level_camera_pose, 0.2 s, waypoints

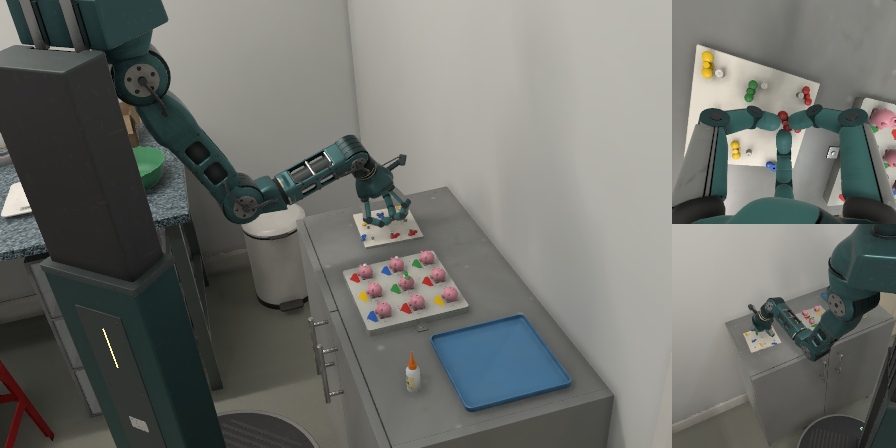R 46 907 1430, 36 93 -8, -5 -6 -100, 12, tips 0 -14 135, 13 7 136, -12 7 135. Base. Camera 943, -6 53 84, 99 11 0
R511727608536593492495494400012t500500500i500500500m500500500 B500500500

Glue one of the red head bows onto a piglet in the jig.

R511723607559580491518477404010i498499499
